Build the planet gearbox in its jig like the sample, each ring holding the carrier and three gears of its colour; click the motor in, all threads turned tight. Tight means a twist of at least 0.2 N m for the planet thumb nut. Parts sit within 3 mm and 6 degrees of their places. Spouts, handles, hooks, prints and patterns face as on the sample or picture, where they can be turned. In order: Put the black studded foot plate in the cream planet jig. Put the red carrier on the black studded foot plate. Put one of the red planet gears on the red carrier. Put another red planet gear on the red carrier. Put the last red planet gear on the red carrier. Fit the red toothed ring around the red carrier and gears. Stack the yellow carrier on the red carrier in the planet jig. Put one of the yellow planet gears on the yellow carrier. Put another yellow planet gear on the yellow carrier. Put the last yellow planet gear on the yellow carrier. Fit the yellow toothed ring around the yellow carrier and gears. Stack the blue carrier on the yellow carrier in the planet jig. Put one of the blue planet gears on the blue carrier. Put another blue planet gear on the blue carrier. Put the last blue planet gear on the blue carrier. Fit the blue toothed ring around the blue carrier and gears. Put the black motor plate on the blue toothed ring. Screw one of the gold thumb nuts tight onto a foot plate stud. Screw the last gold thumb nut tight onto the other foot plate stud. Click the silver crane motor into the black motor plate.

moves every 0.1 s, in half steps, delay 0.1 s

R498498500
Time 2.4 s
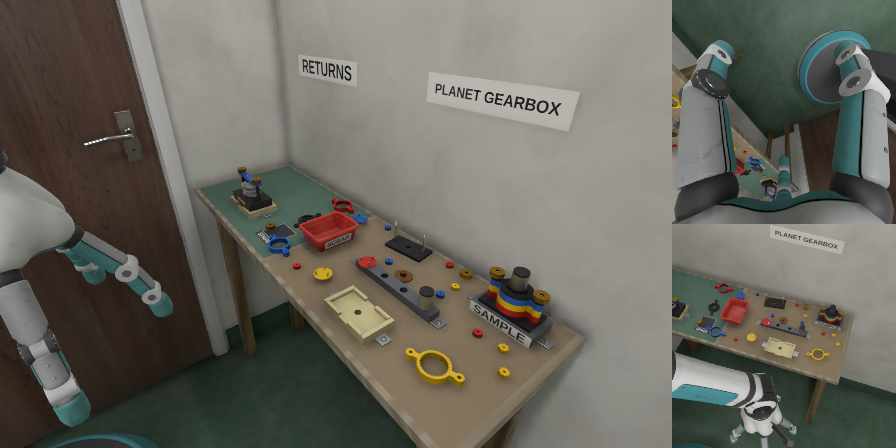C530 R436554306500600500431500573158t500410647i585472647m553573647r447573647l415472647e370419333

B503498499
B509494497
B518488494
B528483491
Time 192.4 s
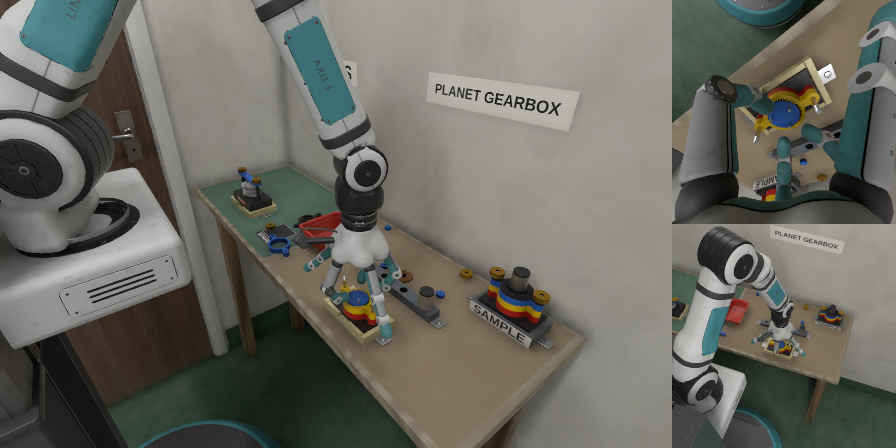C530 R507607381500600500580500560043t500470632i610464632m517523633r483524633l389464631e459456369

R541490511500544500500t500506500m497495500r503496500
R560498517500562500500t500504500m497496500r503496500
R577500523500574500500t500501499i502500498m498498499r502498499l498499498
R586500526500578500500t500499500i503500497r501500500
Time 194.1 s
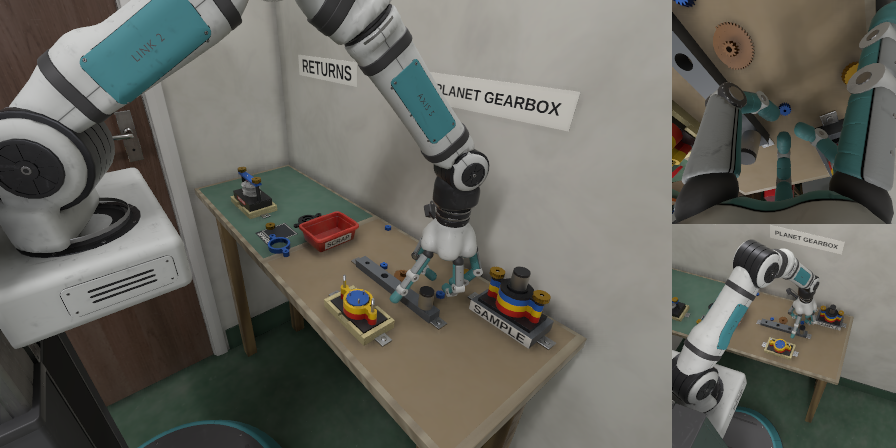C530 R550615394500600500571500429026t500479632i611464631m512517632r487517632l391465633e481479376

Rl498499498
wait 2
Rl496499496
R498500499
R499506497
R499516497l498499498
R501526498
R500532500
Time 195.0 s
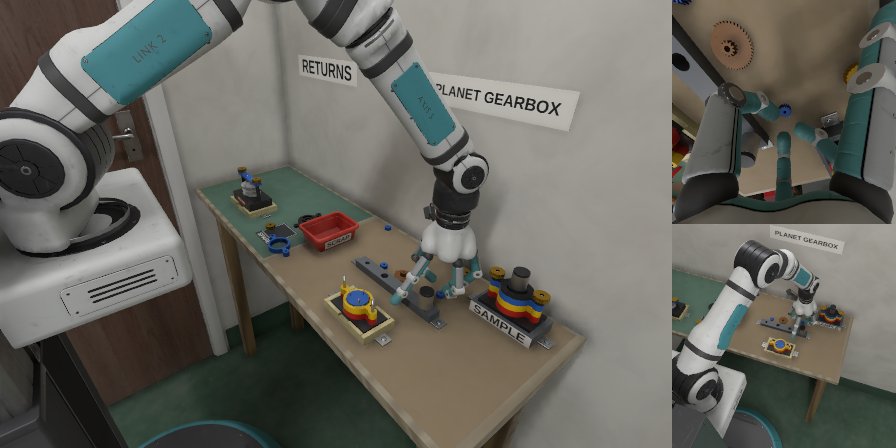C530 R550616394500600500571500429026t500479632i611464631m512517632r487517632l392465633e482480376

R498526499
R498516499t500501500i502499498m499499500r501499500l495499496
R498508499t500505500m497496500r503496500
R498504499l496499496
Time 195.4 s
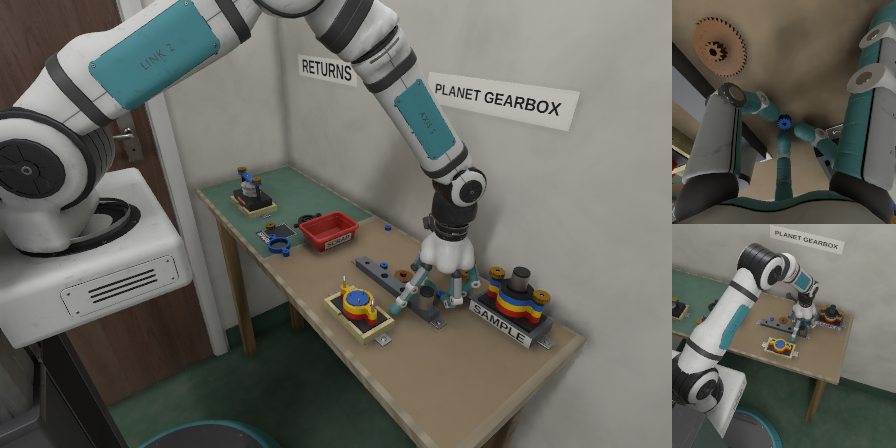C530 R550622394500600500571500429026t500479632i611464631m512517632r487517632l392465634e484483376

R498502499t500504500m497496500r503496500
Rt500504500m497496500r503496500
Rt500504500m497496500r503496500
Rt500504500m497496500r503496500
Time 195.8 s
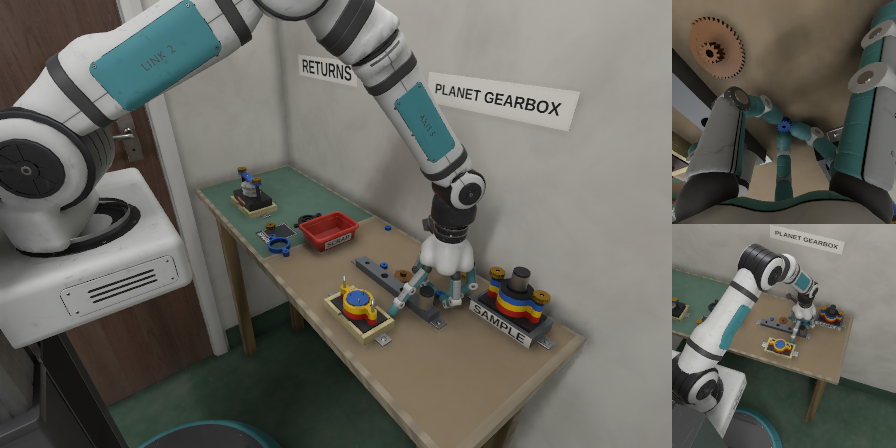C530 R550623394500600500571500429015t500484632i611464631m509512632r491512632l388464630e485484376

Rt500501499m499499499r501499499
Rt500503497i499500500m498498497r502498497l503501503
Rt500506495i496501503m497496495r503496495l506502505
Rt500506495i494502505
Rt500506495i494502505m497495496r503495496l506502505
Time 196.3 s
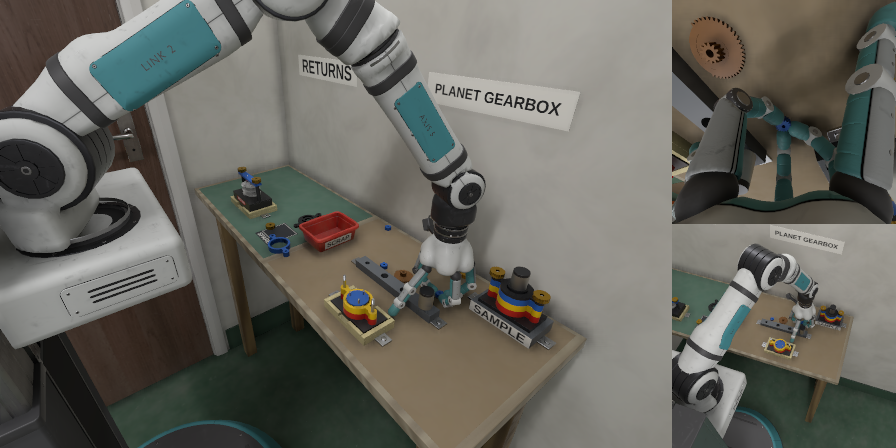C530 R550623394500600500571500429011t500486632i608465633m508511632r492511632l390464631e485484376

R499492497t500506496i495502504l506502505
R497480497i495502504l506502505
R492458498498494499500l506502504
R487436496500484500500l506502504
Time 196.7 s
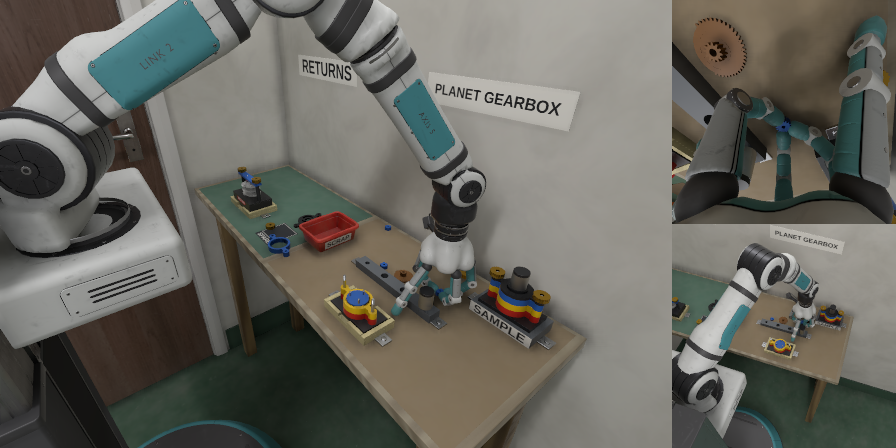C530 R550621394500600501571500429011t500486632i601467639m508510632r492511632l397467637e484483376

R471430491500468500500i499500500l507502504
R454438485500452500500l507502504
R437458482500436500500l507502504
R425478478499428502500l506502503
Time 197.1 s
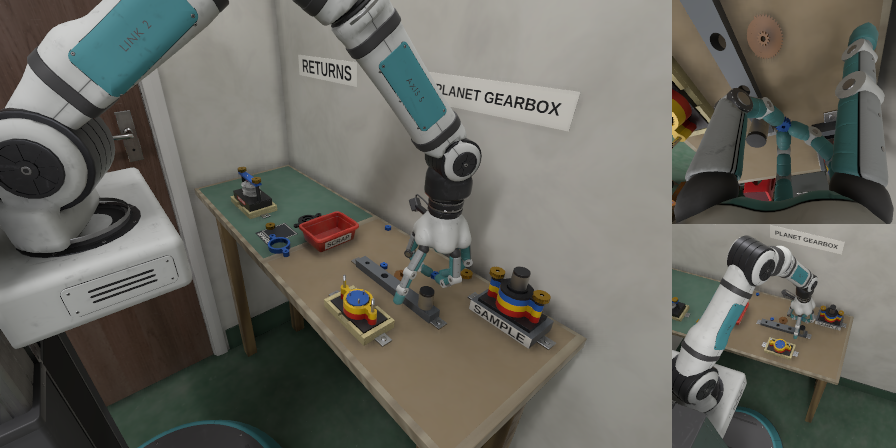C530 R546609393501600500582500442011t500486632i599468641m508510632r492511632l403469641e476471374

R419492476499426502500
R416498475500424500500
R416498475500424500500
R419498476499426502500
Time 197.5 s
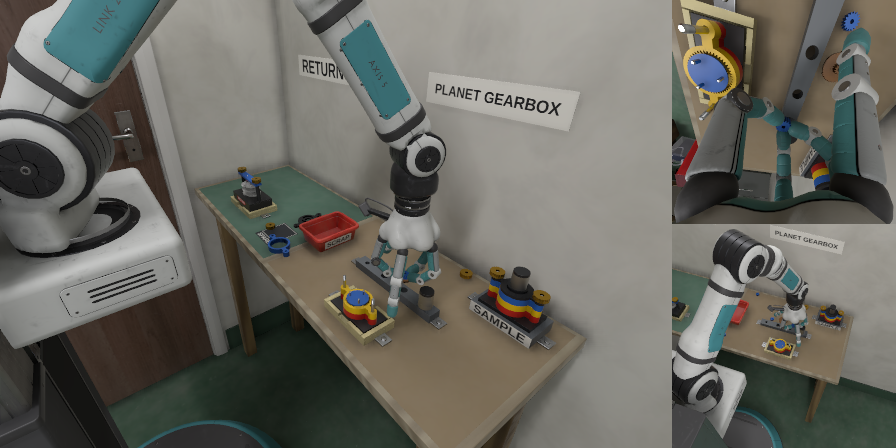C530 R528605388501600500600499499011t500486632i595469643m508510632r492511632l410471645e467462371

R431498480499430502500
R444500484500440500500
R462500488500458500500
R477498493499476502500
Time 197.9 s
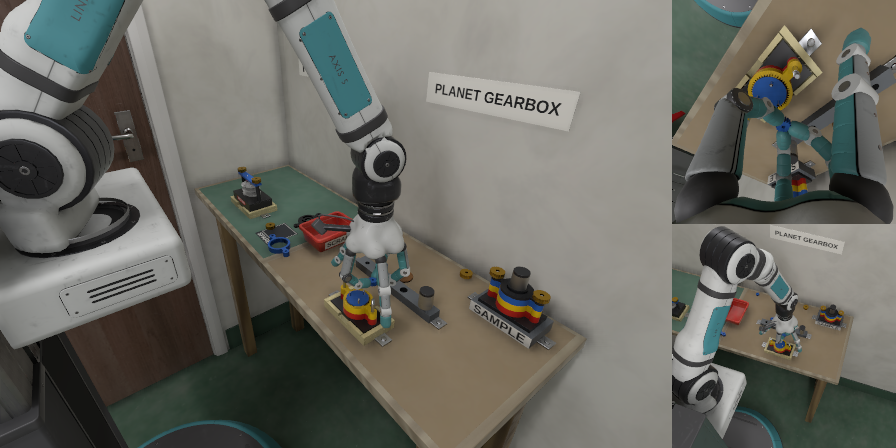C530 R514605384500600500590500543011t500486632i595469643m508510632r492511632l410471645e460457369

R490498497499490502500
hold
R501498498500500500500
hold
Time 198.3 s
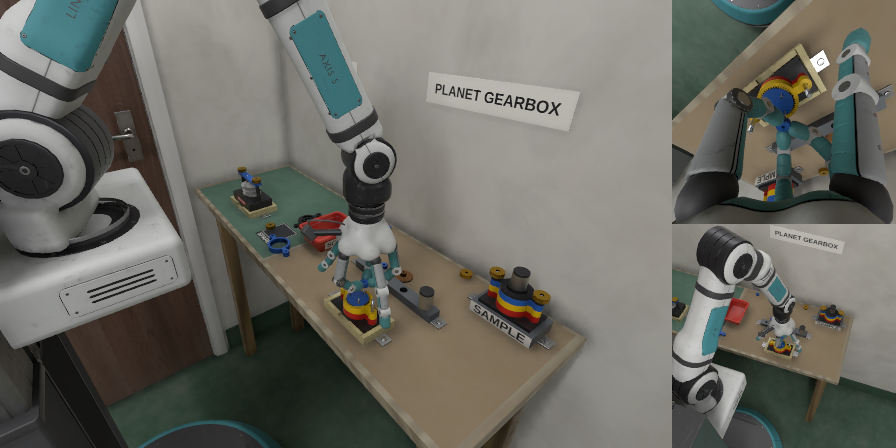C530 R510605383500600500582500557011t500486632i595469643m508510632r492511632l410471645e459456369

hold
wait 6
R498502499501498498500
R496506501501496498500
R496508501500496500500
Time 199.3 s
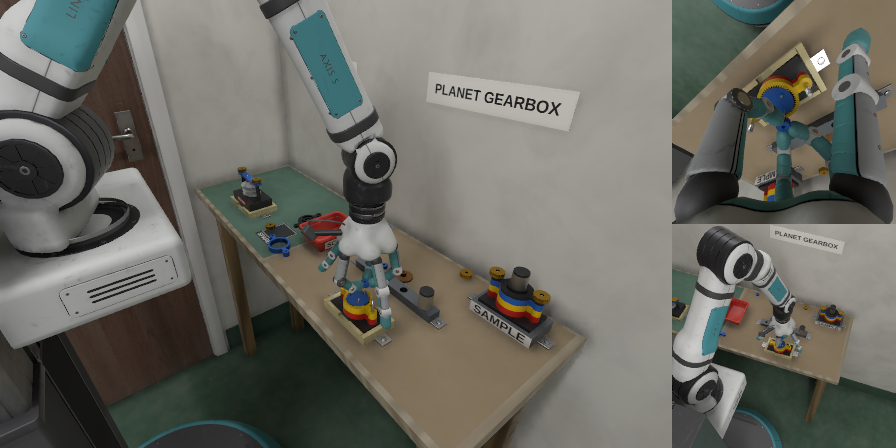C530 R510606383500600500582500558011t500486632i595469643m508510632r492511632l410471645e459456369

R498508499
R498508499500498500500
R498508499
R498508499m497496497r504496497l501500501
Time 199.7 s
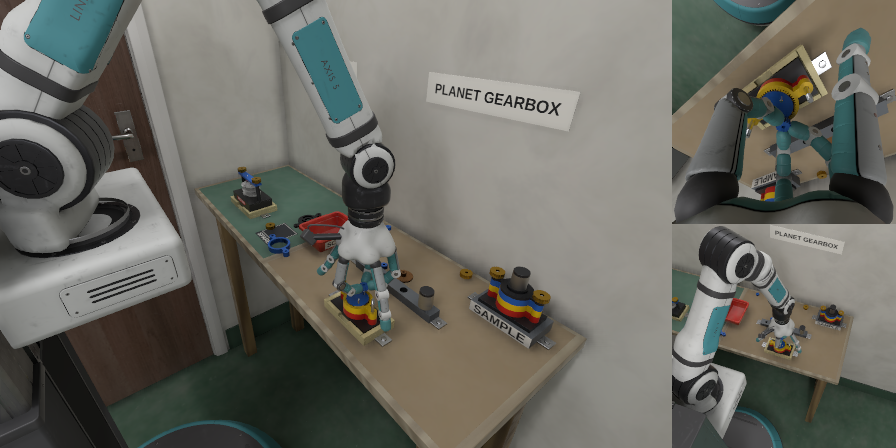C530 R510608383500600500581500559011t500486632i595469643m508510632r492511632l410471645e460457370

R499508497
R499510497
R499510497
R500506500
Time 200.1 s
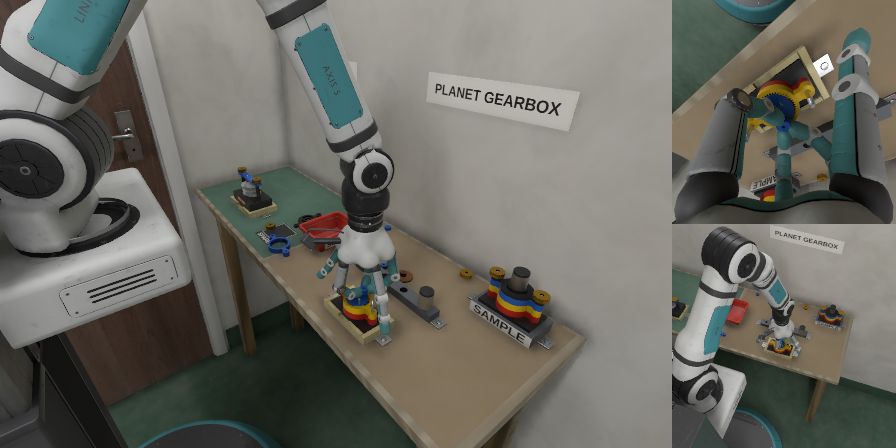C530 R510610383500600500580500560011t500487632i595469643m508511632r492511632l410471645e462458370

hold
hold
hold
Rt500503498i503499499m498498498r502498498
Rt500499500i501500500m500499500r500499500
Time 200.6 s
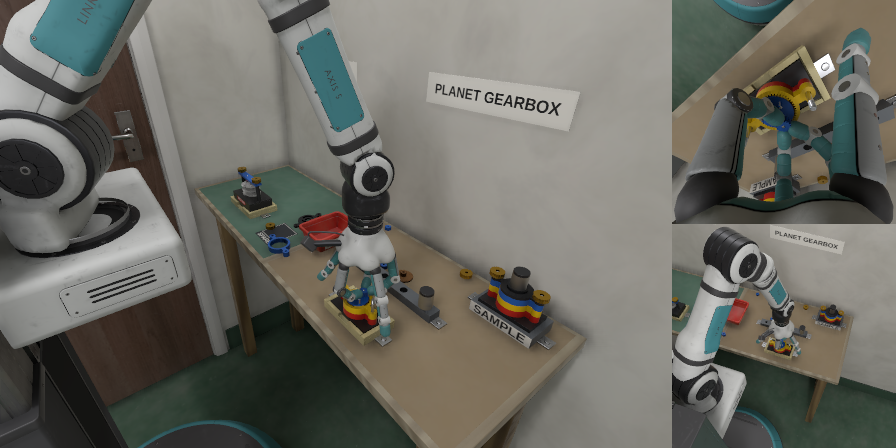C530 R510611383500600500580500560011t500487632i595469643m508511632r492511632l411471645e463459370

R498496499m500501500r500501500
Ri498501501m501501500r499501500
Rt500500499
Rt500499500i499500500m501501500r499501500l498500499
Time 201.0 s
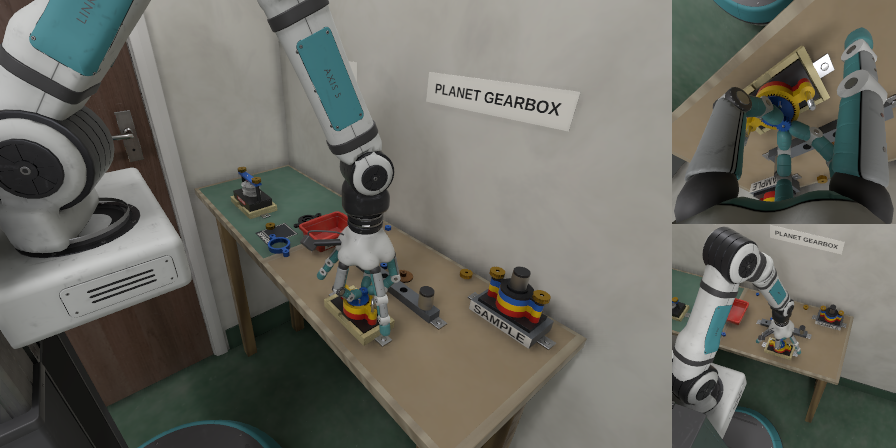C530 R510610383500600500580500560014t500485632i595469643m509512632r492512632l411471645e462458370

Rt500494500i505498497m503505500r497505500l494498497
Rt500493500i511496493m503505500r496505500l487496492
Rt500496500i512496491l487496492
R499494497i510497492l487496491
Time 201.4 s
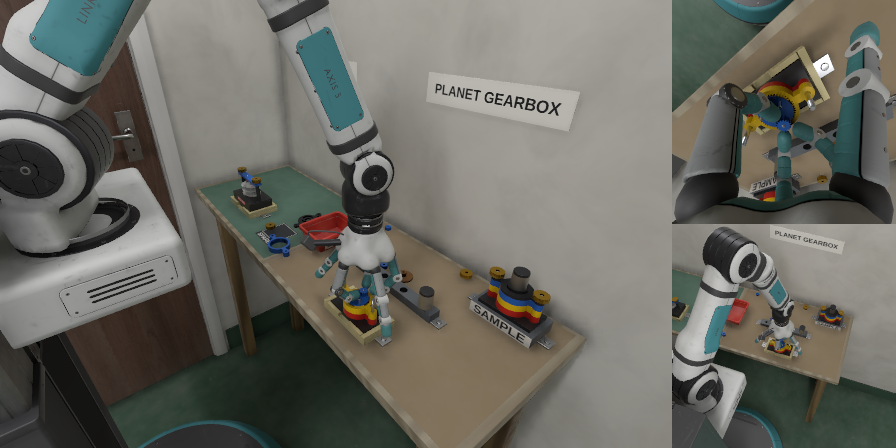C530 R510610383500600500580500560022t500480632i599468640m511515632r489515632l405469643e462459370

R499484497i506498495l488496491
R502476501i506498495l491497492
R507472504499504497500
R520478515495510496500l498499498
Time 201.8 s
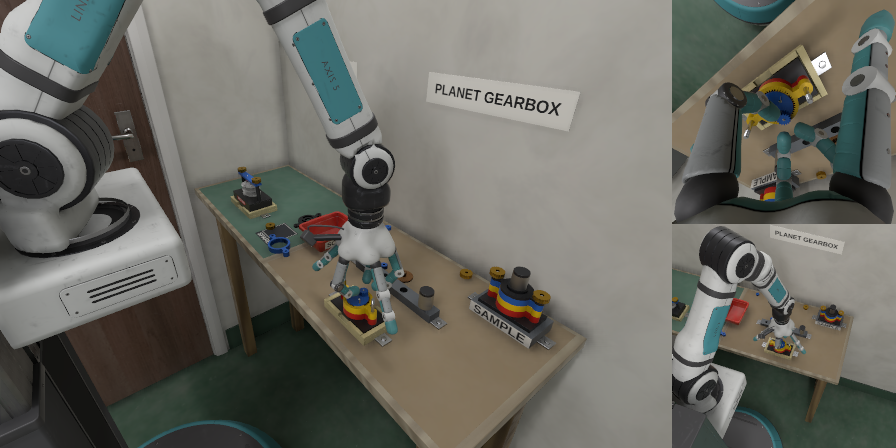C530 R510607383500600500581500559026t500479632i606465635m512517632r487517632l389464631e461457370

R538488527491520495500i504499497l496499496
R558498542488528492500i504499497l496499496
R575500554485534487500i504499496l497499497
R578504557486536485500i503499497l498499498
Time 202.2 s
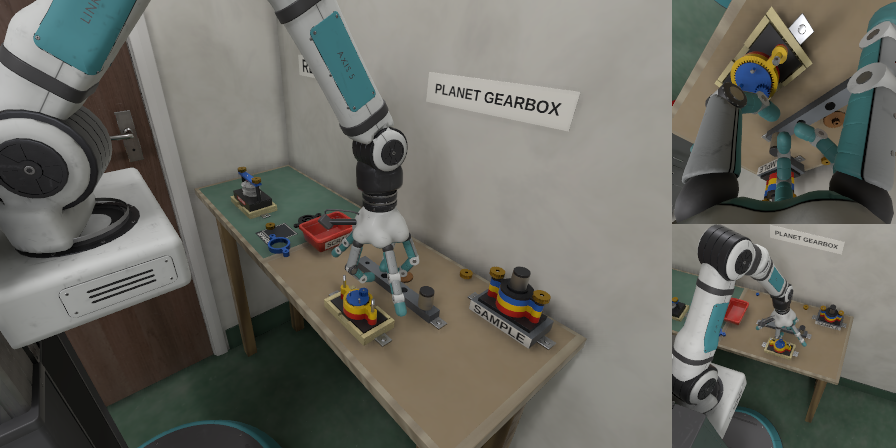C530 R518605389504600494588500548026t500479632i609464632m512517632r487517632l389464631e461458374

R568510549488532486500i504499496
R552516536491526489500i504499496l497499497
R531520521494516492500
R514516509497508495500i503499497l498499498
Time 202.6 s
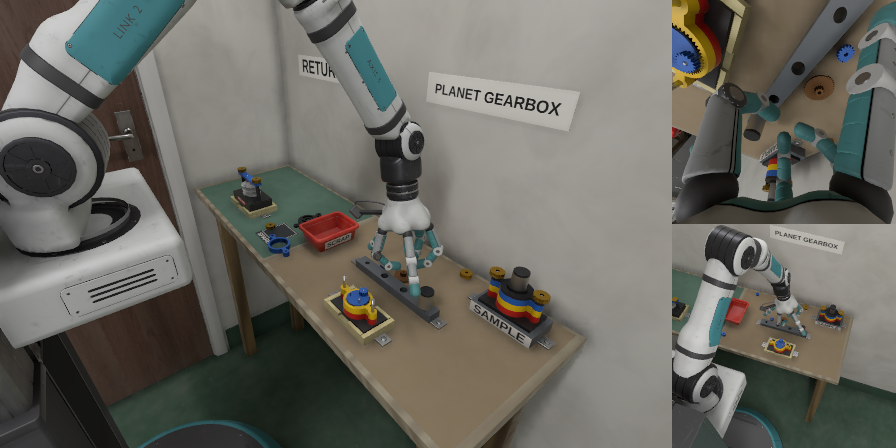C530 R534608400510598482597494525026t500479632i610464632m512517632r487517632l389464631e468467383

Ri502499498
hold
Ri504499496
hold
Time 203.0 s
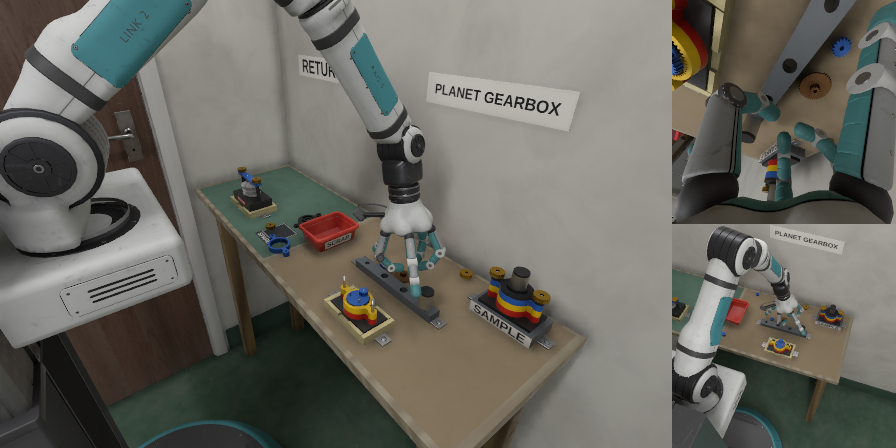C530 R535609400511598481597493523026t500479632i610464632m512517632r487517632l387463629e470469385

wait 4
R502500494t500499500m501500500
R506500487
R514508477
R519516473
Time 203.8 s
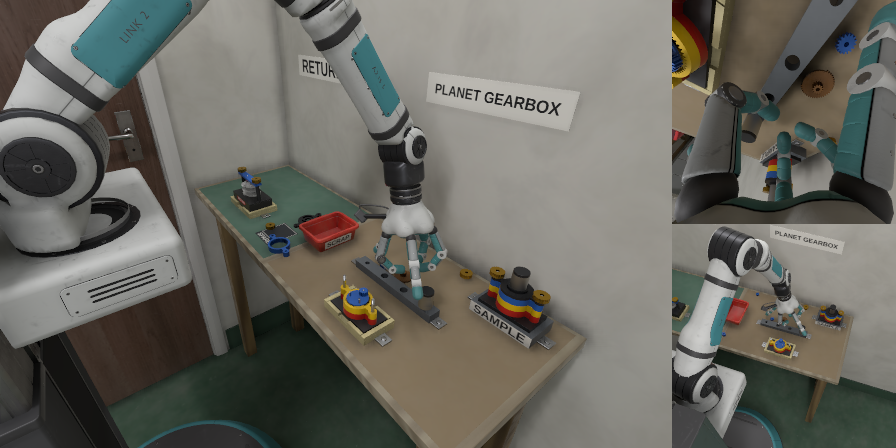C530 R536610399511598481597493524027t500478632i611464631m513517632r487517632l387463629e470469384

R516516476
R509514484
R505512491
R501512496
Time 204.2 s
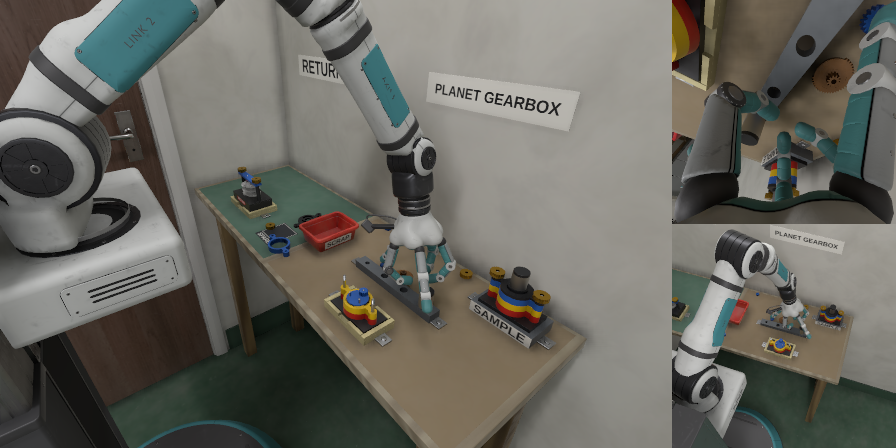C530 R539614395511598481597493523027t500478632i611464631m513517632r487517632l387463629e473472383

R500508500
R498506499i502499498
R497504501
R497502503i502499498
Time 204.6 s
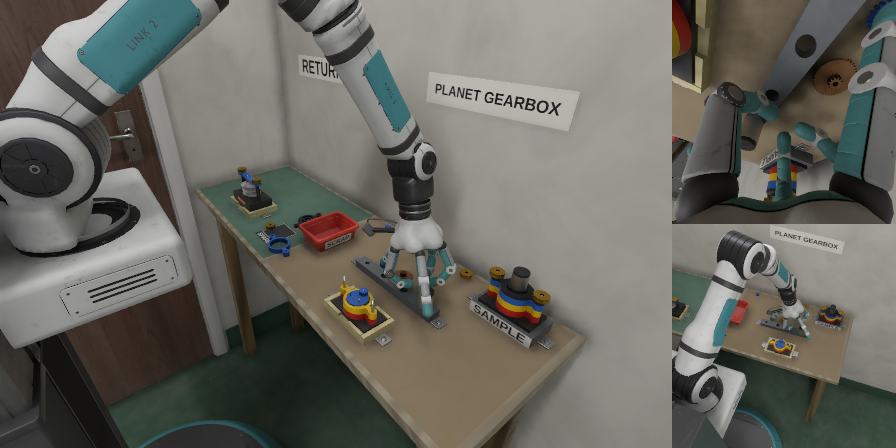C530 R539615395511598482597493523027t500478632i612464630m513517632r487517632l387463629e475473383

R497500510i502499498
R495500515i502499498
R496500520i502499498
R496498518i502499498
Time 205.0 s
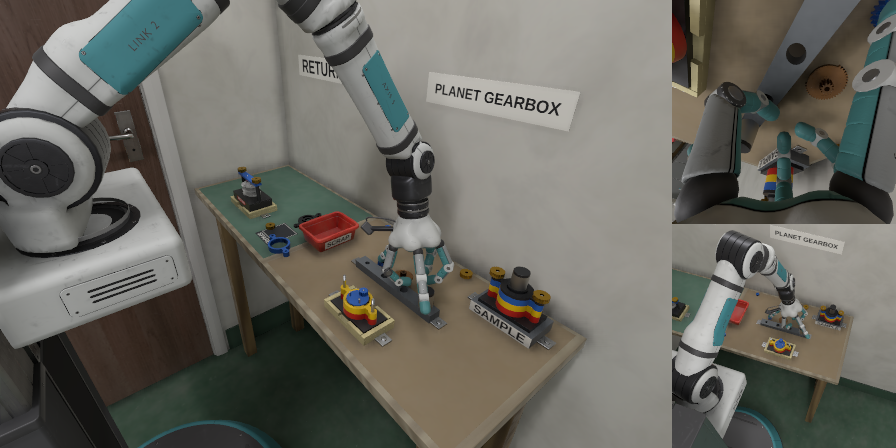C530 R539616397511598482597493524027t500478632i614463628m513517632r487517632l387463629e475474384

R498498512
R498498508i500500499
Ri500501500
R498494499i498501502
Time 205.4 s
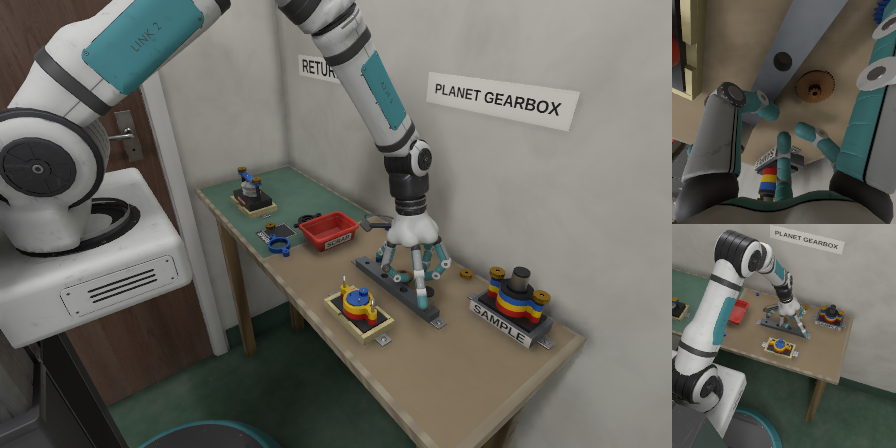C530 R538616400511598481597493524027t500478632i615462627m513517632r487517632l387463629e474474386

R499488497
R499484497i498501503
hold
R499496497i499500501
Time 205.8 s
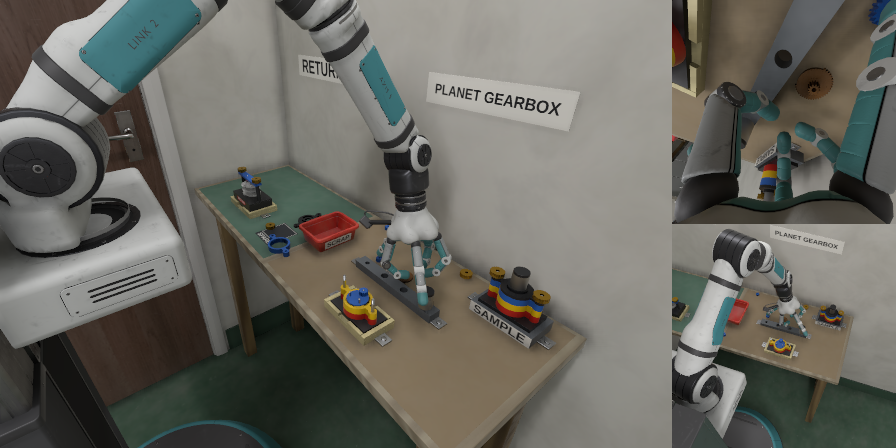C530 R538613400512598481597493524027t500478632i614463628m513517632r487517632l387463629e473473385

hold
hold
R498490499t500501500
R497482501502504501500
R492482512506514500500
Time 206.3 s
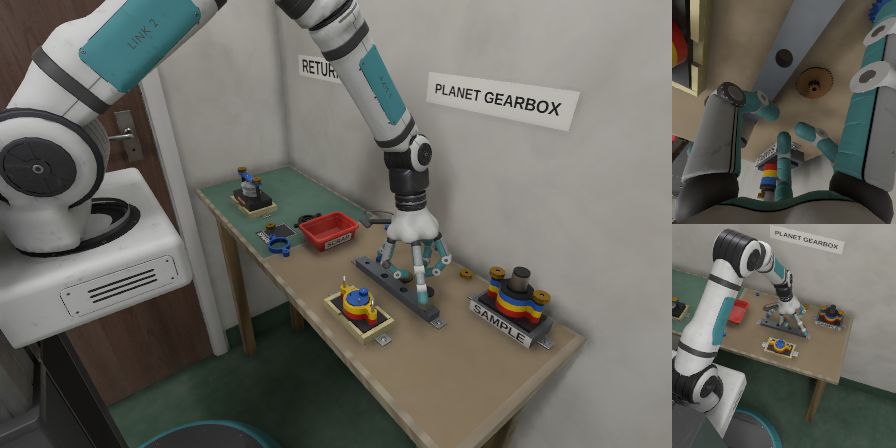C530 R538613400511598481597493523027t500478632i612463630m513517632r487517632l387463629e473472385

R484486522509528499500
R474492540513544498500
R465496556517556499500
R459498567519564500500
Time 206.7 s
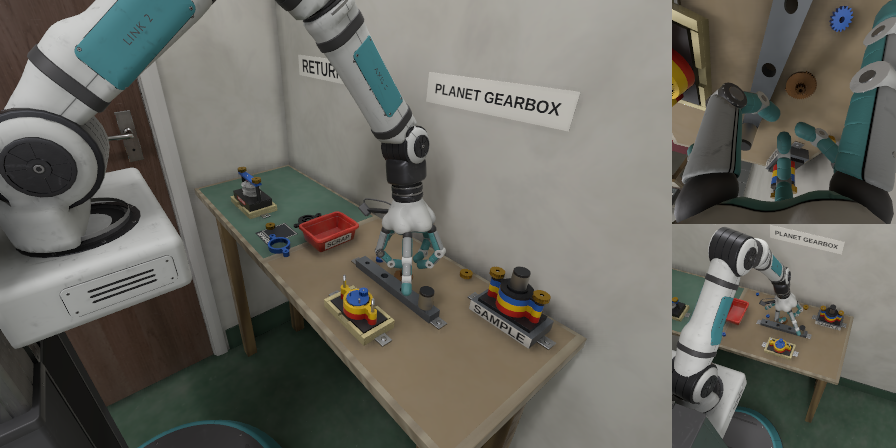C530 R536610404509598484599492508026t500479632i612463630m513517632r487517632l387463629e471470386

R457500568518566502500
R461506561517562506500
R469512549515554505500
R479516531510538503500
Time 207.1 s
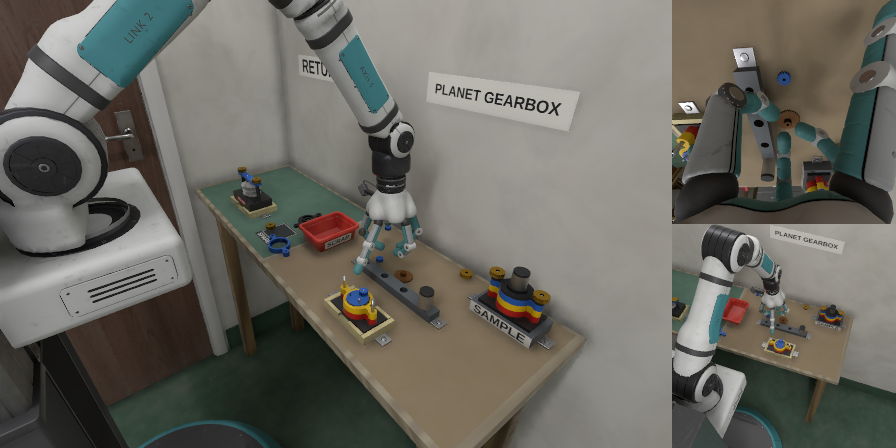C530 R526611420503600495590495457026t500479632i612463630m513517632r487517632l387463629e468470390

R486518517505522504500
R494512506
R500504500502502501500
hold
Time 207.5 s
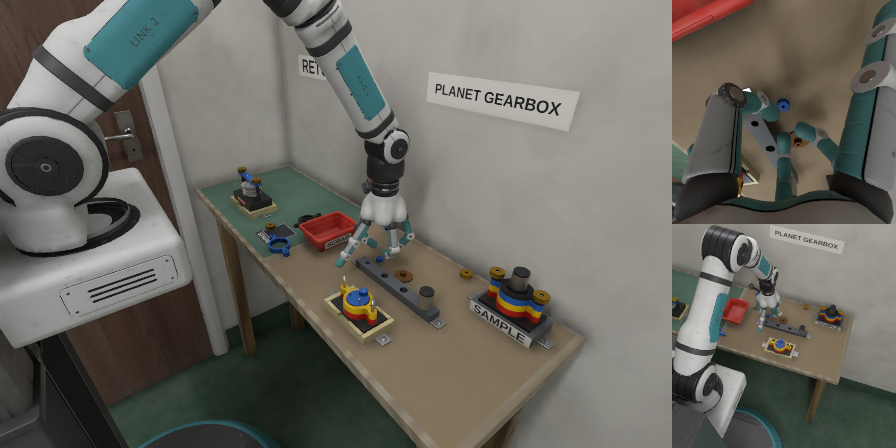C530 R523614425500600499580500440026t500479632i612463630m513517632r487517632l387463629e469472392

hold
hold
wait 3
R498500499
R496506501
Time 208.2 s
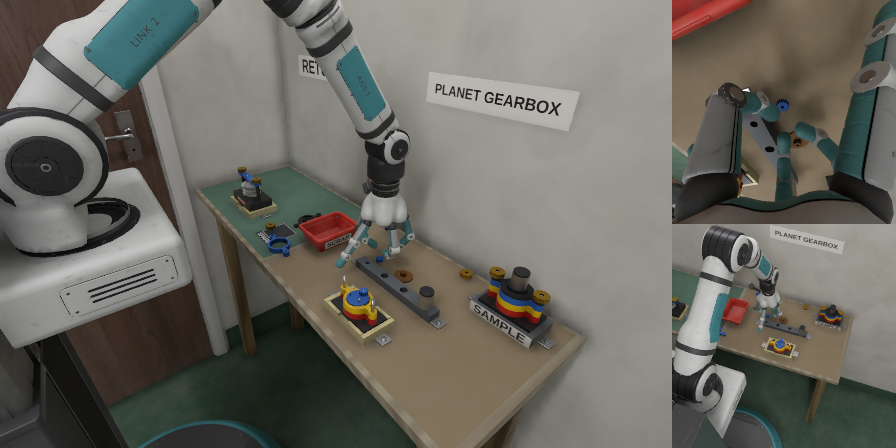C530 R523615425500600500580500440026t500479632i612463630m513517632r487517632l387463629e469472392

R495514503
R495526503
R497532501
R498526499
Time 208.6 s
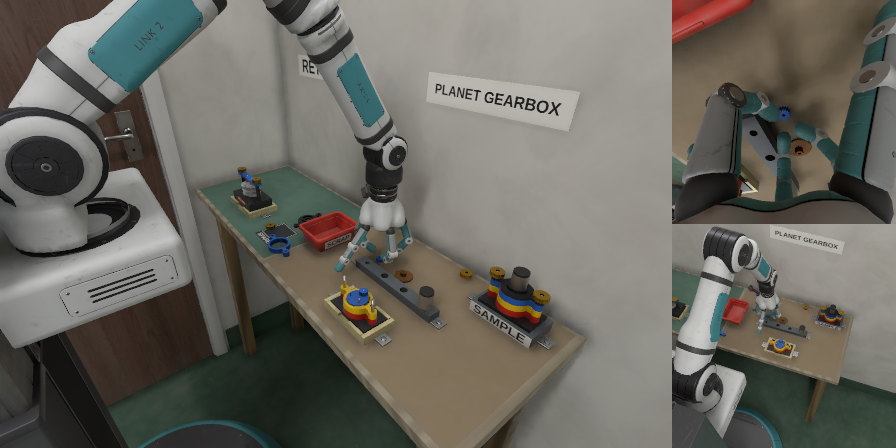C530 R523618426500600500580500440026t500479632i612463630m513517632r487517632l387463629e470474393

R498516499t500501500m499499500r501499500
R498508499t500504500m497496500r503496500
R499506497
Rt500504501m497496500r503496500
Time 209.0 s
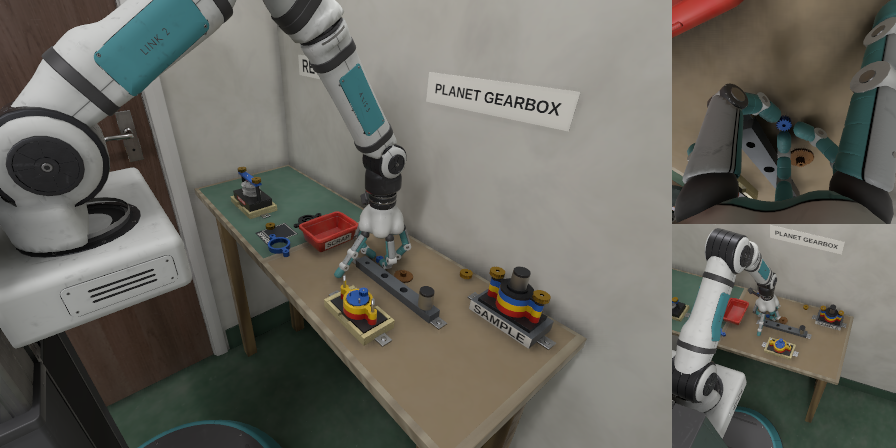C530 R522622426500600500580500440024t500480632i612463630m512516633r488516633l387463629e472477395

Rt500504501m497496500r503496500
Rt500504500m497496500r503496500
Rt500505500m497496500r503496500
Rt500501499m499499499r501499499
